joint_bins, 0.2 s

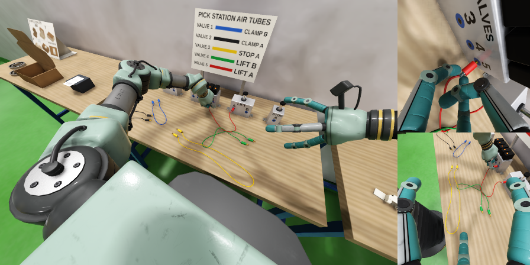R joints 60 34 -35 122 -116 95 -97, 436 -30 317, 9 81 -58, 83 -38 -40, 142, tips 0 -82 147, 71 41 147, -71 41 147. L joints 85 44 -111 73 -113 42 39, 684 332 51, 51 -9 -85, 85 20 49, 22, tips 0 -29 102, 12 -7 146, -12 -7 146. Torso joints 429. Base. Head 33 52. Camera 90 41 607, 52 33 -79, 54 -84 0

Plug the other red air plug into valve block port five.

128 128 128 128 128 128 128 255 128 128 128 128 128 128 128 128 128 128 128 128 128 128 128 128 4 128 128 128 124 130 126 132 131 126 128 128 128 128 128 128
